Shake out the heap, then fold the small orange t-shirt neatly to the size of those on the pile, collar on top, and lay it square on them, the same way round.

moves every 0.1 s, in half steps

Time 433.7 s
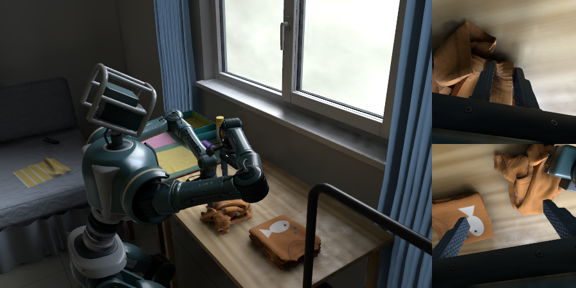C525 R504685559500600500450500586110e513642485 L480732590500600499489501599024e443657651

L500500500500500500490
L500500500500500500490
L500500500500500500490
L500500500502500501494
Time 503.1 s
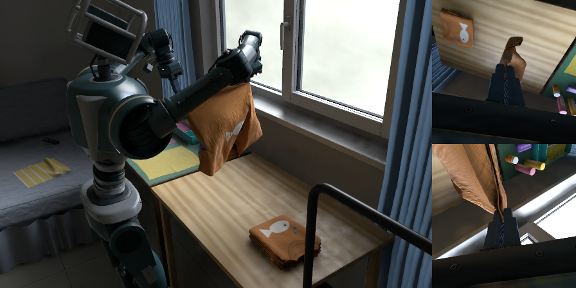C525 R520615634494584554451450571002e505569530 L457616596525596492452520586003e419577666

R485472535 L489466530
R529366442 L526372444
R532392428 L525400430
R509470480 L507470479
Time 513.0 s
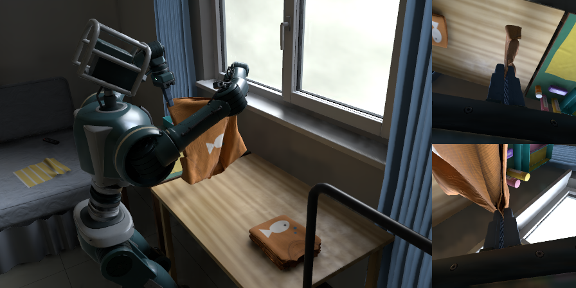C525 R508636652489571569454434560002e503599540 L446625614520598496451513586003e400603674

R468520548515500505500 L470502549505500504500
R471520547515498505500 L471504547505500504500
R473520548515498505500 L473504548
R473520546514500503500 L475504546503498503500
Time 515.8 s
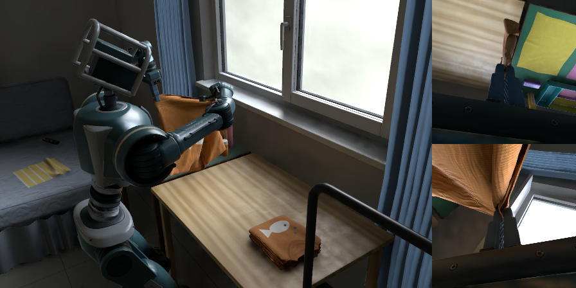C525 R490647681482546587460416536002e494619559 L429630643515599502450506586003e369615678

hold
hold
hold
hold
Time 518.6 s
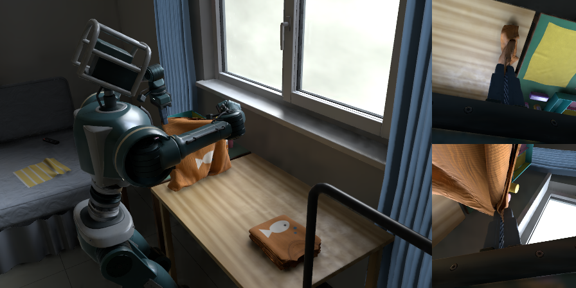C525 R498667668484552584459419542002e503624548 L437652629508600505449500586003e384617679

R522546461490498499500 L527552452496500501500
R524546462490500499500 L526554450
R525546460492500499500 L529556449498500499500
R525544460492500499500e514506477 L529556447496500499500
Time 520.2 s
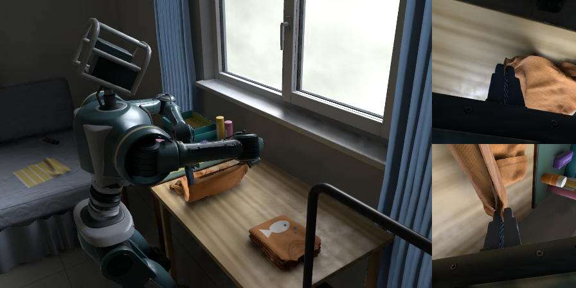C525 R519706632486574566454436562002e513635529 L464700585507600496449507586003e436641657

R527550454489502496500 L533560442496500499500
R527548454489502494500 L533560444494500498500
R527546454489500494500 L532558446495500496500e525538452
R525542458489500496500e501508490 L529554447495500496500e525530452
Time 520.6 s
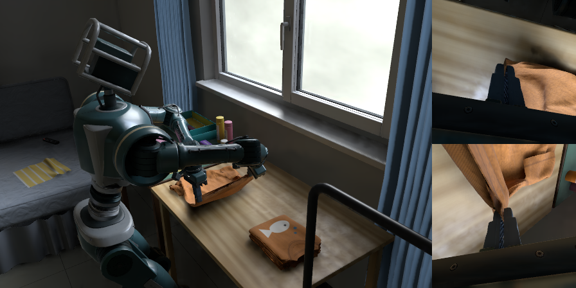C525 R524716623489579560453443567002e514638525 L471713573509599494449510586003e442650646

R528542457489502496500e501504490 L529550447
R525536460491502497500 L528544451496500499500
R523534459491500497500 L527540452494502498500
R522530461491500497500 L526536456
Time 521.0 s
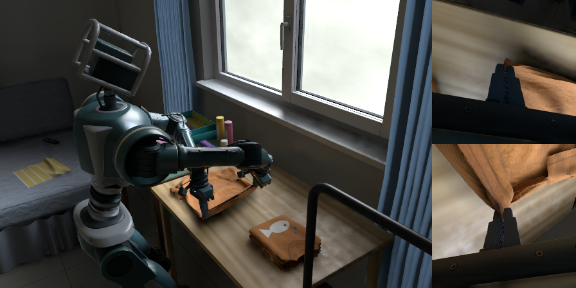C525 R529724614491584554452449571002e514640522 L477723562510599491450513586003e446656636

R523526464491500497500 L525530460494500498500
R523524466492500497500 L523526459494500498500
R521524465492500497500 L522526461495500496500
R518522466492502497500 L520524462495500496500
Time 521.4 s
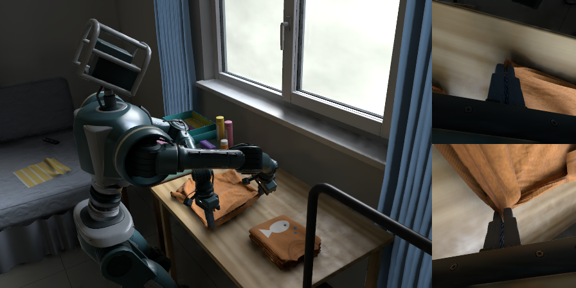C525 R534729606493587549451454574002e515642520 L482730554511599488450516585003e448660628

R520518467492502497500 L519520464
R520516469492500499500 L518518466494500498500
R518514472494500500500 L517514470
R510510482496500499500 L510508482496500499500
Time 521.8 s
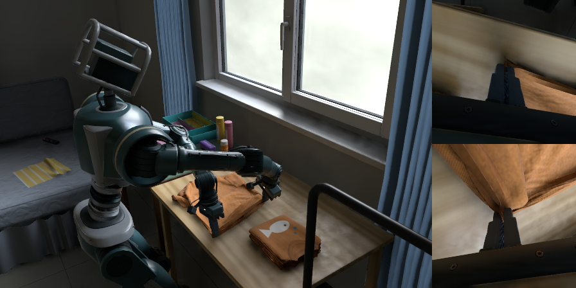C525 R538733600494589544451458577002e515643518 L486734547513598485451519585003e448664621

hold
hold
L500500500
hold
hold
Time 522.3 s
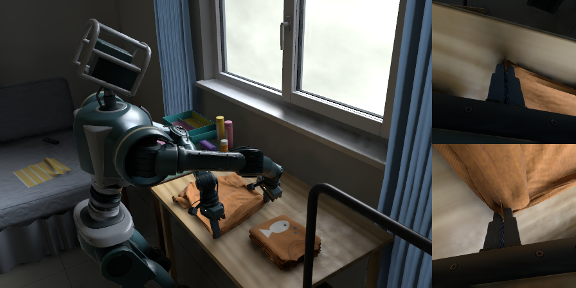C525 R538733599494590544451459577003e515643517 L486734546513598484451520585003e448664621

R500502500498500499532 L500500500500500500532
hold
R500500500
R499496502 L500496500
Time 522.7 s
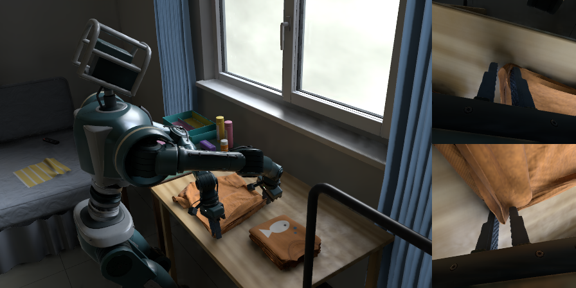C525 R538733599495590543451460577021e515643518 L486734546513598484451520585025e449664621

R500492500 L500494500e506490502
R504484495 L503484499
R508470490 L503470497
R510452482e510464478 L503454492
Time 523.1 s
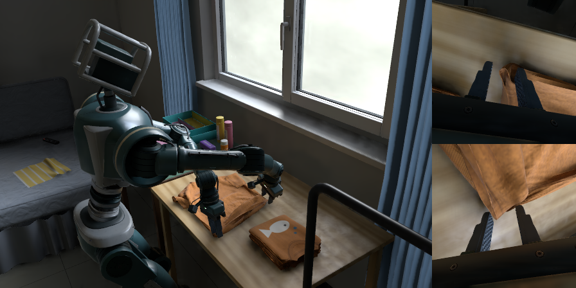C525 R539730598495590543451460577035e516640516 L486730546513598484451520585035e450661621

R509446480e509458474 L505446491
R507462486e506470483 L505464493
R502488494 L501486498
hold
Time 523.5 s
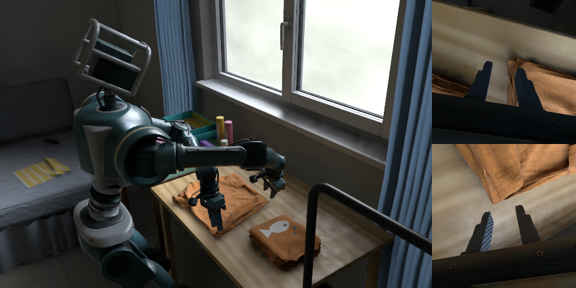C525 R541722595495590543451460577035e517634512 L487723544513598484451520585035e451658621

hold
hold
hold
L493490513502502501525
L486476529502506501500
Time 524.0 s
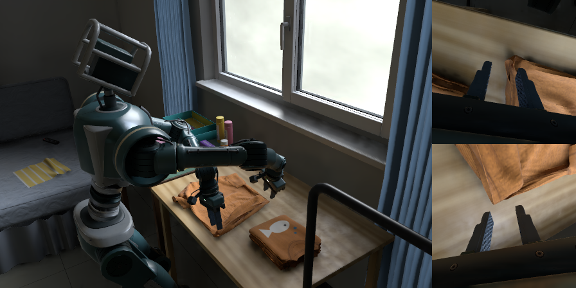C525 R541722595495590543451460577035e517634512 L486721546513598485452519585041e451657622

L478460545504510501500
L472452556506514502500
L465448568505516504500
L457452580505520504500e477460579
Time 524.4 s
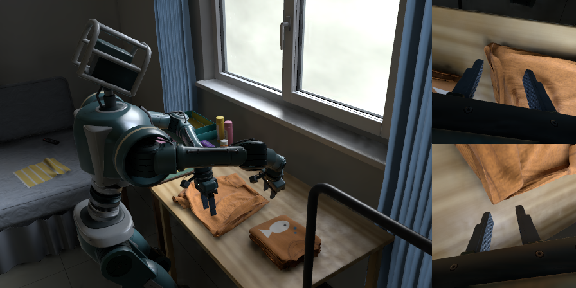C525 R541722595495590543451460577035e517634512 L480711559510599487460516590060e449652634

L452464587507524505500
L450478588508530503500
L449486590506534502500
L449492590506536502500
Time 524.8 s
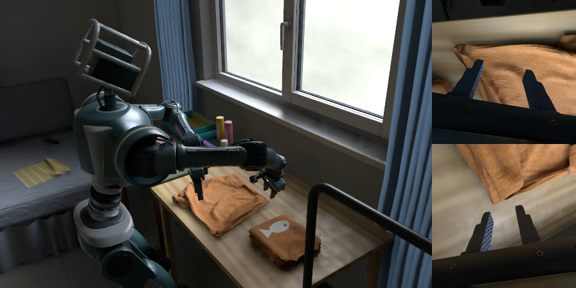C525 R541722595495590543451460577035e517634512 L469706577506599489481512598060e441645650

L447492591506536500500e438468574
L447492591506536500500
L446492593506536500500
L444494593506536500500
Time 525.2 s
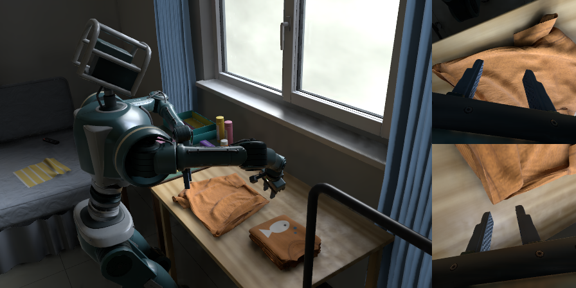C525 R541722595495590543451460577035e517634512 L458704596504600492507508599060e426639666

L443496595506536500500
L441496594506536502500
L443496595506536500500
L440496598506538500500
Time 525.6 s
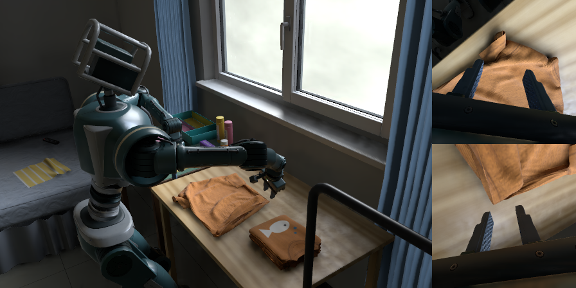C525 R541722595495590543451460577035e517634512 L445703616502600495533504594060e403635677

L438498597508538501500e374474526
L438498597508536501500e375476511
L443500588506532500500e381482500
L450500576504528501500
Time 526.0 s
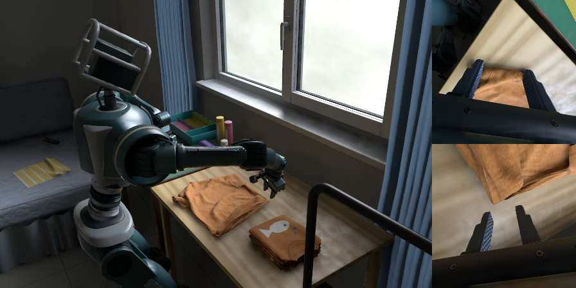C525 R541722595495590543451460577035e517634512 L432703635501600498555501583060e377630680

L462500561504522501500
L471500547504518501500
L484500526
hold
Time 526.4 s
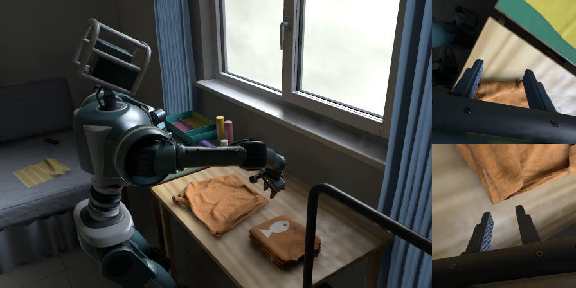C525 R541722595495590543451460577035e517634512 L427703643500600500564500577060e363629678

hold
L500500500
R500498500500502500509 L500500500500500500484
R500498500499506502500 L502502494500502500500
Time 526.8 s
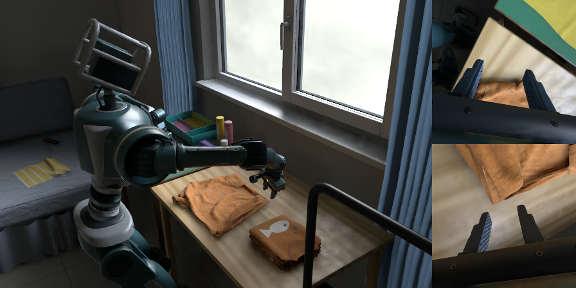C525 R541722595495590543452460578043e517634512 L427703643500600500564500577055e363629678

R502500501497510503500 L504502489500504500500
R502502501496516505500 L508502484500504500500
R502500501494522504500 L509504480500506500500
R503500499494528504500 L511506474500508500500
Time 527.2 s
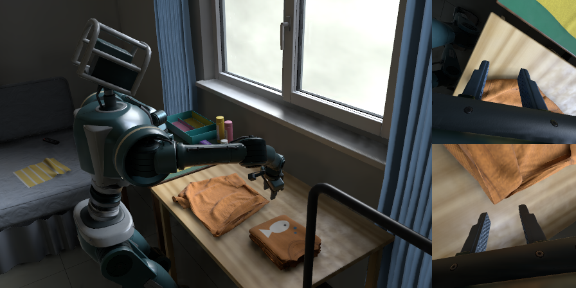C525 R541722595498591541464461585044e517632514 L429704639500600500567500575044e367630678

R502500501492530506500 L513506470500508500500
R502502501491532507500e498496512 L513506469500508500500
R503500499491536507500 L514508467500510500500
R501502498491536507500e497498508 L514510467500510500500
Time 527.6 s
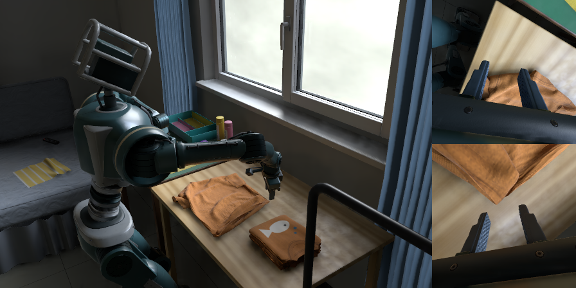C525 R541722595503594535487466593044e517630517 L432705633500600500571500570044e375631680

R502500501491534507500 L513510469500510500500
R502502501491536507500e496500511 L513512469500508500500
R503502499491536507500 L513512469500508500500
R501502498491536507500 L515512469500510500500
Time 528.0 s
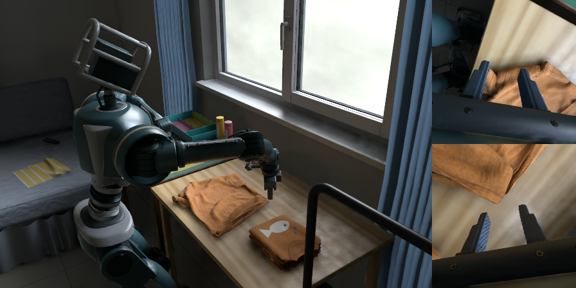C525 R542723595505596527513472595044e516630520 L435708626500600501576500565044e385633680

R501500498491536507500e496496518 L514512471500510500500
R501500498491536507500e497506514 L513514470500510500500e546506495
R500500500491534507500 L513514470500510500500
R500500500491534507500e495506515 L514512471501508498500
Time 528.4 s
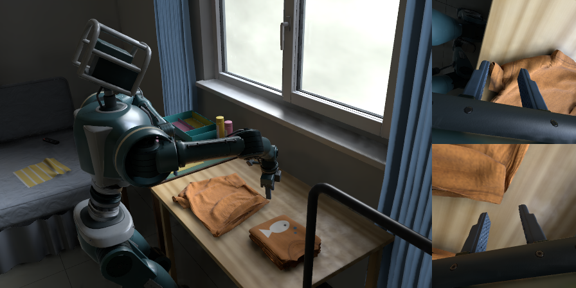C525 R542723594506598519539480590044e515630523 L438710620500600501580500559044e395635679

R500500500491536507500 L514514471498508499500
R500502500491536507500 L513516470498508499500
R501502498491534507500 L513516470500506500500
R499500497491534507500 L512516472500506500500
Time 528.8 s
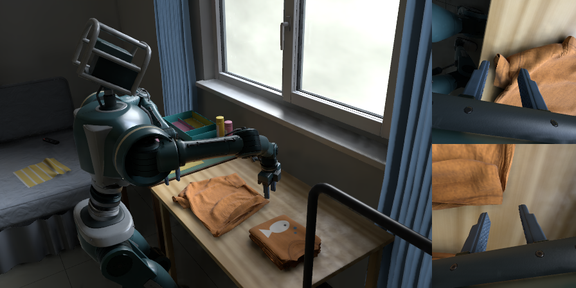C525 R542723594505599511561488578044e514631528 L440714614500600501583500556044e403638676

R501500498492534506500 L514518473500506500500
R500500500492534506500 L513520475500506500500
R498500499491532507500 L511520476500504500500
R498500499492528506500 L509516480500504500500
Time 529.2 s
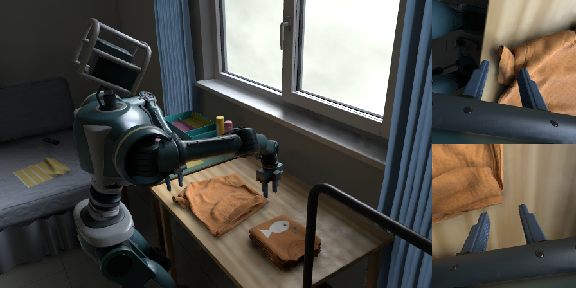C525 R542723594502600504579496562044e512632532 L443718609500600501585500552044e411641673

R498500499494524504500 L509514482
R500500500496520505500 L507512486498504499500
R500500500497514503500 L506510489
R499500502497508501500 L502506494
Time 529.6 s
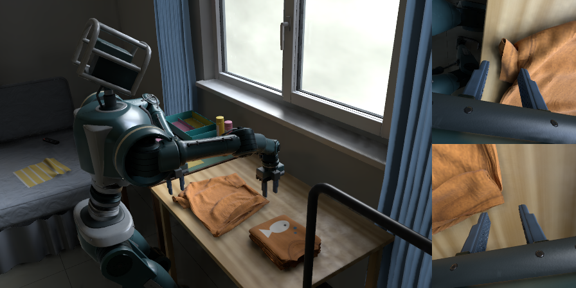C525 R542723594500600501586500551044e511633534 L444720606500600500586500550044e414644671

R500500500 L501502498
hold
hold
R498514499 L496518499
R496528501 L494536498
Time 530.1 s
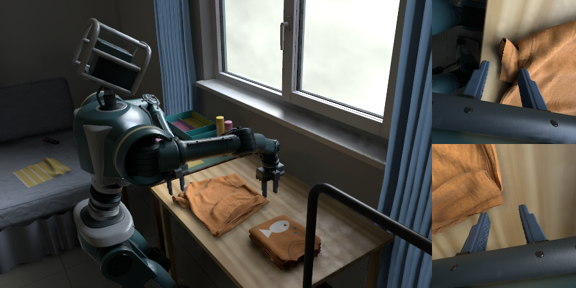C525 R542724594500600500587500550044e511634535 L444721606500600500586500550044e414645671

R493534502 L495544496
R495530502 L497538497
R496526501 L497530497
R498522499 L498524499
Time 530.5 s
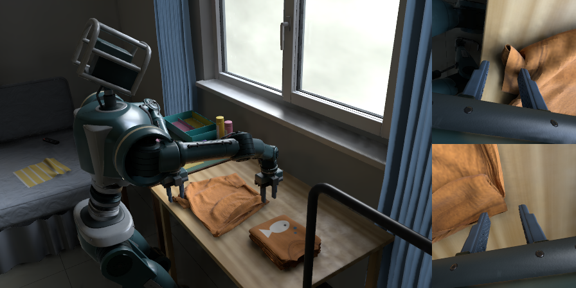C525 R540730594500600500586500550044e509638536 L443730606500600500586500550044e414650670

R500518500 L500518500
R499514502 L498514499e508502496
R499510502 L498510499e508500496
R500508500 L500506500e503502497
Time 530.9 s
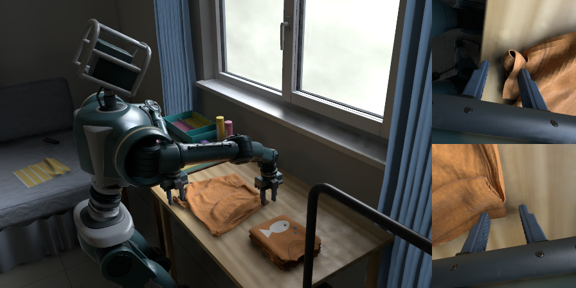C525 R540734594500600500586500550044e509641537 L443733606500600500586500550044e415651669

hold
hold
R500500500
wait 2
R500502500
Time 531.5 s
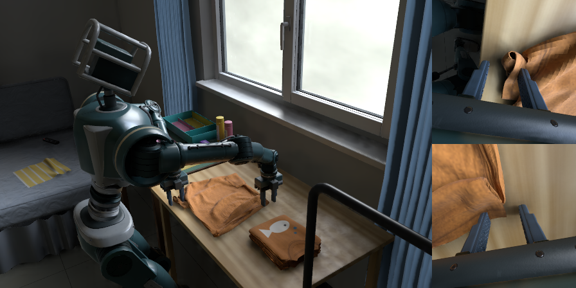C525 R540734594500600500586500550044e508641537 L443733606500600500586500550044e415651669

R500504500
R500506500
R500506500
R500506500
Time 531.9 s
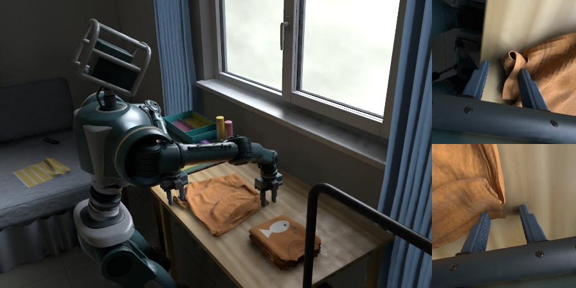C525 R540735594500600500586500550044e508642538 L443733606500600500586500550044e415651669

R500506500
R500508500
R500500500
hold
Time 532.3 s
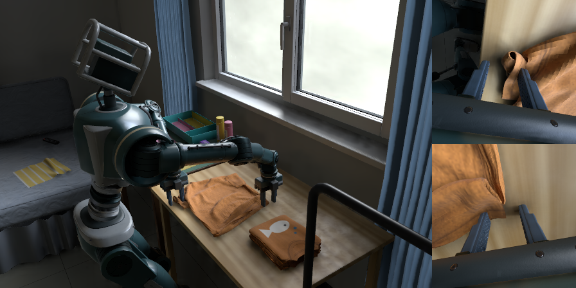C525 R540734594500600500586500550044e508642538 L443733606500600500586500550044e415651669

hold
hold
hold
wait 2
R500502500500500500460 L500500500500500500460
